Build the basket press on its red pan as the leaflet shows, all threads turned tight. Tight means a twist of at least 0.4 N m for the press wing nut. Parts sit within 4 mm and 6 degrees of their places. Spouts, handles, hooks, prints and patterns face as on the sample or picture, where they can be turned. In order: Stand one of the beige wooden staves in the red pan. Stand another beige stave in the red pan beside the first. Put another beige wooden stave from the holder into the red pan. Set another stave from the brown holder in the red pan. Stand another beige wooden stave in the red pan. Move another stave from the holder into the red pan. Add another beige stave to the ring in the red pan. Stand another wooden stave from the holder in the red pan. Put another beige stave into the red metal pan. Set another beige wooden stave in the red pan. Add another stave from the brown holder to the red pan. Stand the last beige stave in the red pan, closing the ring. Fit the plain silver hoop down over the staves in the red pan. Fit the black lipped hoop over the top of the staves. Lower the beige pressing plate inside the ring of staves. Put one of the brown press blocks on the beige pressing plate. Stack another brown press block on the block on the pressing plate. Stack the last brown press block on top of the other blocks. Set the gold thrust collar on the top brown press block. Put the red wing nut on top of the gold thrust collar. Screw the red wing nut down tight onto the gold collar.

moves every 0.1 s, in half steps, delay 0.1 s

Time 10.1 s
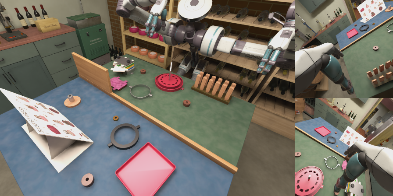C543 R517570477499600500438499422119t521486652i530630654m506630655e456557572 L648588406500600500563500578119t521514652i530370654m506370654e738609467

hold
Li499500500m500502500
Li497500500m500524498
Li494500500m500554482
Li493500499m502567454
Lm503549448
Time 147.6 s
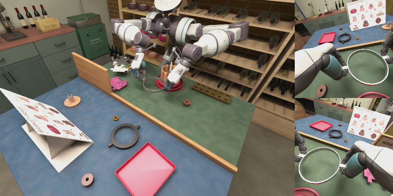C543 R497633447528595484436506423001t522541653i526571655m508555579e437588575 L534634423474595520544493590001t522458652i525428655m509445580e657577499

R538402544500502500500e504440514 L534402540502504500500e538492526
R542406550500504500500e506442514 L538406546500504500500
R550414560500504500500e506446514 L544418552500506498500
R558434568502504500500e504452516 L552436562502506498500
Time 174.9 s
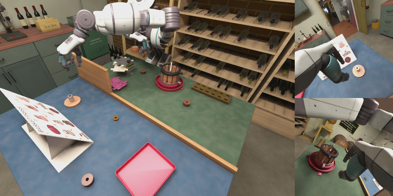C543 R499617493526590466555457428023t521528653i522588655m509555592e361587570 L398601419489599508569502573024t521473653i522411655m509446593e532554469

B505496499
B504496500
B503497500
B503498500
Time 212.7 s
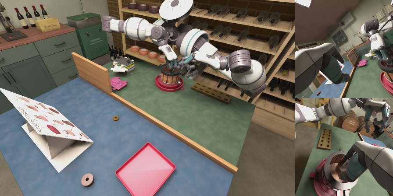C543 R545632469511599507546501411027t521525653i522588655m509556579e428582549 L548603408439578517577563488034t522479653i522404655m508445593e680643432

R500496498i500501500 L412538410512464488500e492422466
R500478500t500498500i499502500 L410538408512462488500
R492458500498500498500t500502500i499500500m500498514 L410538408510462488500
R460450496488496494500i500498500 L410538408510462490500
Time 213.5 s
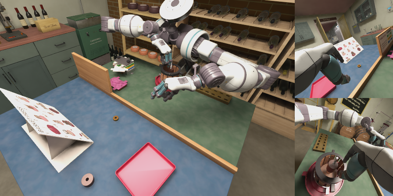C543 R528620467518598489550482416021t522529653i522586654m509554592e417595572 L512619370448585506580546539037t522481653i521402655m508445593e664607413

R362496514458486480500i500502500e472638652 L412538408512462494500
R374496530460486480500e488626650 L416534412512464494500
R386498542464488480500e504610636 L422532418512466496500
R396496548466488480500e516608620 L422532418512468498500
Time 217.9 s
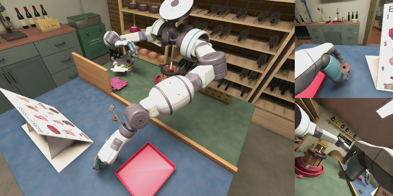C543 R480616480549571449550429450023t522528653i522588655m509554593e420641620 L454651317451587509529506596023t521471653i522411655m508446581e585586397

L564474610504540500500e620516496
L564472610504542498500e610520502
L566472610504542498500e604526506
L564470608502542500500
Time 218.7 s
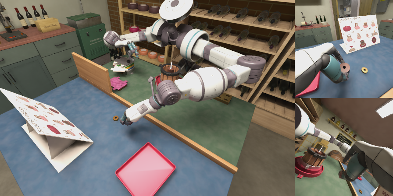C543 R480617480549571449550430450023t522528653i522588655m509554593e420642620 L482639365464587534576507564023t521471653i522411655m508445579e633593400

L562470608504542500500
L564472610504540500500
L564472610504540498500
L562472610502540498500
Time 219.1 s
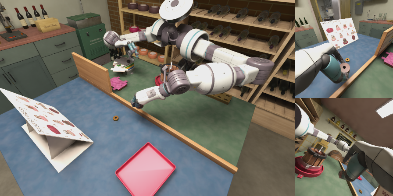C543 R480617480549571449550430450023t522528653i522588655m509554593e420642620 L495633388474587542591507541023t521471653i522411655m508445579e645597404

L560472610502542498500
L560470610502542498500
L562470608504540498500
L562470610504540498500
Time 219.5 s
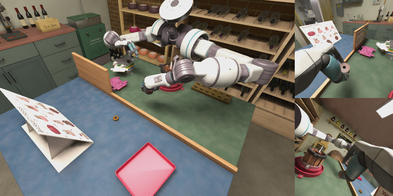C543 R480617480549571449550430450023t522528653i522588655m509554593e420642620 L508627411487588547599507514023t521471653i522411655m508445579e653599407

L562470610502540498500
L562470610502540500500
L560470610502540500500
L560470612502540498500e510506502
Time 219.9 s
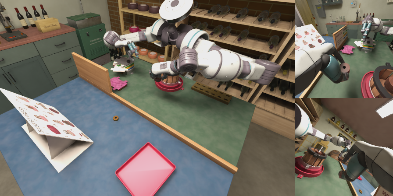C543 R480617480549571449550430450023t522528653i522588655m509554593e420642620 L522621434500588548599507488023t521471653i522411655m508445579e658601410

L560470612502540498500e504502502
L562472610504540498500e498498500
L558472604504538498500
L552476596502534498500
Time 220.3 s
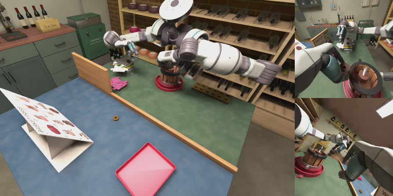C543 R480617480549571449550430450023t522528653i522588655m509554593e420641620 L535615456513588546592507461023t521471653i522411655m508445579e659601410

L540480574502528498500
L528486552502520498500
L514492526t503487497m500499499
hold
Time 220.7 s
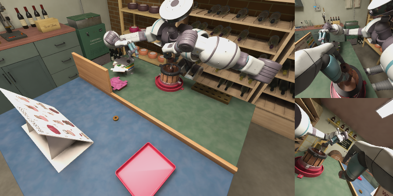C543 R480617480549571449550430450023t522528653i522588655m509554593e420641620 L543612470521588543584506446023t521471653i522411655m508445579e657599410

hold
L500500500
hold
hold
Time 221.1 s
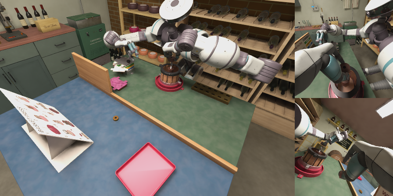C543 R480617480549571449550430450023t522528653i522588655m509554593e420641620 L543611471522587544584506446024t523472653i522411655m508444579e657599410

hold
L502504496502500498500
L504506494504502498500
L504510494504502498500t501487498
L502510496502500498500
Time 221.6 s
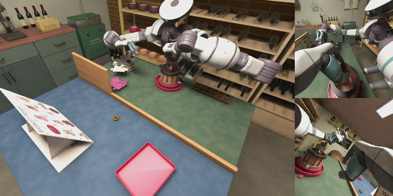C543 R480617480549571449550430450023t522528653i522588655m509554593e420641620 L544613470523586545583506445024t523472653i522411655m508444579e658600410

L502512498
L502512500
L500510500
L500506500
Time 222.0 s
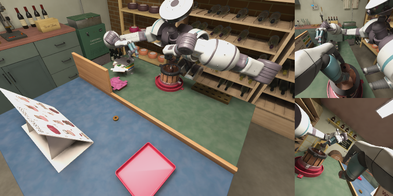C543 R480617480549571449550430450023t522528653i522588655m509554593e420641620 L544615470524586546584506446024t522472653i522411655m508444579e658601410

hold
hold
hold
L500520500
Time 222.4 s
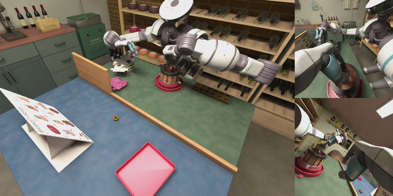C543 R480617480549571449550430450023t522528653i522588655m509554593e420641620 L544615470524586546584506446024t522472653i522411655m508444579e658601410

L500540500
L500548500
L500544500
L500534500
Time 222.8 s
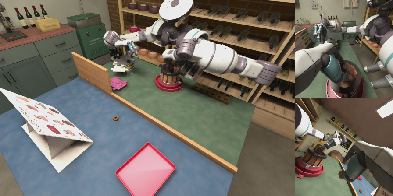C543 R480617480549571449550430450023t522528653i522588655m509554593e420641620 L544624470524586546584506446024t522472653i522412655m508444579e660603411

L500522500
L500510500
hold
Lt500486497
hold
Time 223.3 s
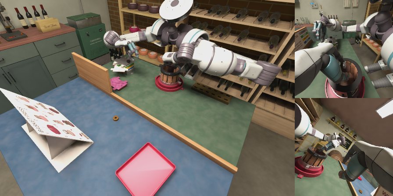C543 R480617480549571449550430450023t522528653i522588655m509554593e420641620 L544626470524586546584506446024t522472653i522412655m508444579e660604411

Lt500490498i501510498
L500500500t500497500i500503500
L500498500t500501500i500499500
hold
Lt500501500i500499500
hold
L500496500t501503500i500497500
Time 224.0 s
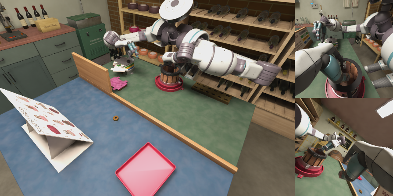C543 R480617480549571449550430450023t522528653i522588655m509554593e420641620 L544626470524586546584506446027t522474653i522410655m508444579e660604411

L500480500
L500462500t500503500m500500501
L500454500t499501500m500501506
L500456500502502500500m500500507
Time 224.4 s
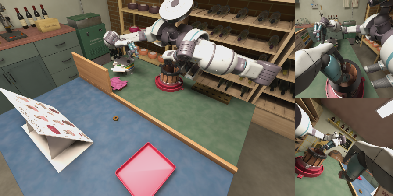C543 R480617480549571449550430450023t522528653i522588655m509554593e420641620 L544621470524586546584506446031t523477653i522407655m508444579e659602411

L500474500t499500500i499500500m500500507
L500490500m500500507
Lm500501506
Lm500501505
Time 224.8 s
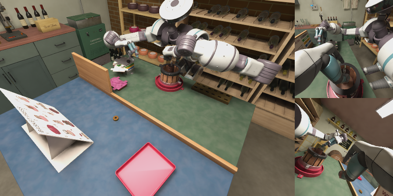C543 R480617480549571449550430450023t522528653i522588655m509554593e420641620 L544616470524586546583506445031t522477653i521407655m508445589e659601410

Lm500500502
Lt500504501i500495501
Lt499515502i499483502
Lt500525501i500472500m500500501
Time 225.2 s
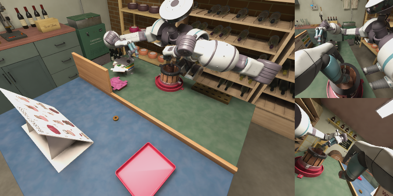C543 R480617480549571449550430450023t522528653i522588655m509554593e420641620 L544616470524585546583506445040t521482654i521400656m508445592e658601410

Lt500530498i500472497
Lt500522497i501481496
Lt500512497
hold
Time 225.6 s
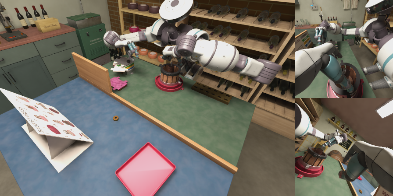C543 R480617480549571449550430450023t522528653i522588655m509554593e420641620 L544616470524585546583506445083t521512652i521372653m508445593e658601410

hold
hold
L486508482498500502500t500493501i500503501
L472516462494500502500t500490501i500507501
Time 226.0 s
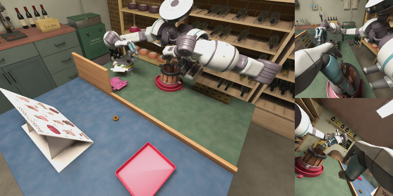C543 R480616480549571449550430450023t522528653i522588655m509554593e420641620 L543617468524586546583506445083t521512652i522372653m508445593e658601410

L454524434492498504500t500488501i500510501
L442530416488498506500t500489500i500510500e462488482
L432536404486500508500t500489500i500508499e452486478
L426538400486500508500t500489500i500508499e444484476
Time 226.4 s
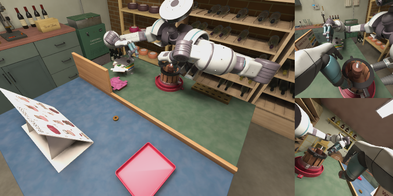C543 R480617480549571449550430450023t522528653i522588655m509554593e420641620 L532623452520590540583506445061t521497653i522386655m508445593e651598406

L420538400486500508500t500490498i500509500
L420540402484500508500t501489492i500510496
L418540402482500508500t502488484i500511491
L414540404484498508500t503490482i502510485
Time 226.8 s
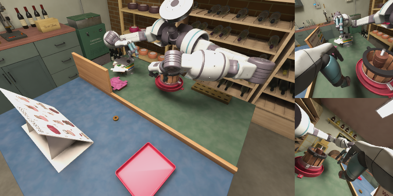C543 R480617480549571449550430450023t522528653i522588655m509554593e420641620 L515631431516594531583505444039t523482645i522399650m508445593e638593402

L412538408484498508500t501496490i503509485
L410538410484500508500t500497495i501503492e424488482
L406540412482500510500t500498498i500499501e416496482
L404540416484500508500t500496498i499501502m500500499
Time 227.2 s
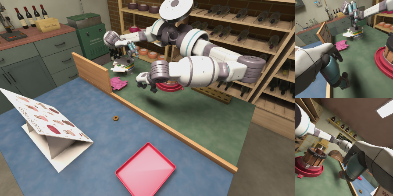C543 R480617480549571449550430450023t522528653i522588655m509554593e420641620 L497640412511597522583503444029t524475634i524406638m508445593e621591398

L402538418484500508500t500501499i500501497m500500501
L402538420484498510500t500501502i500501499m500501500
L398540424482498510500t500498501i500504499m500500498
L398538426484498510500t501500500i500500499m500500501
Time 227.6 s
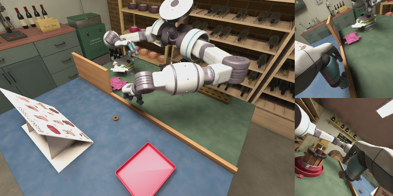C543 R480617480549571449550430450023t522528653i522588655m509554593e420641620 L476648395505599512583502445028t524475634i524408638m509446592e602590396

L402536432484500508500t500499500i500501499m500499500
L410532438486500508500t500496498i501504496m500500498
L428524454488500506500t500501500i500500499m500500501
L452516468492498506500t500502499m500500501
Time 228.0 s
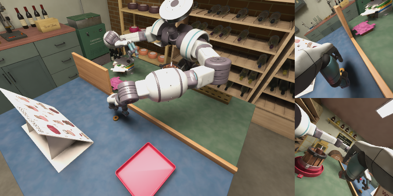C543 R480617480549571449550430450023t522528653i522588655m509554593e420641620 L458656382501600504583501444024t524472633i525411634m509445591e583592396

L476506484494500504500t500503500m500500502
hold
hold
hold
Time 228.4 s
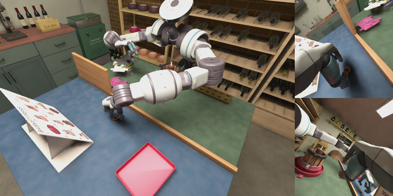C543 R480617480549571449550430450023t522528653i522588655m509554593e420641620 L455656380500600502583501444028t524475633i525409635m509445593e580593397

hold
hold
L500512498500498500500
L500524496
L502534496500498500500
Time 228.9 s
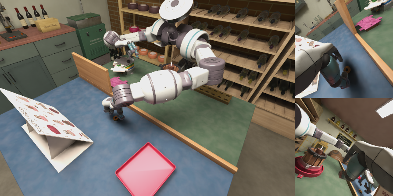C543 R480617480549571449550430450023t522528653i522588655m509554593e420641620 L455658380500600501584501445028t524475633i525409635m509445593e580593397

L500534498t500498500i500502500
L500534500t500495500i501505500
L500528500
L500516500t500496500i501505500
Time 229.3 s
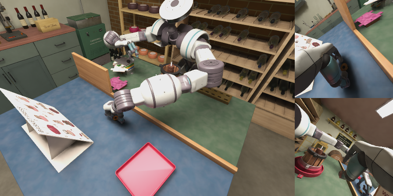C543 R480617480549571449550430450023t522528653i522588655m509554593e420641620 L455665380500600502584501446022t524471633i525413635m509445593e580596396

Li500505500
Lt500498500i500505500
Lt500498500i500505500
Lt500502500i500501500
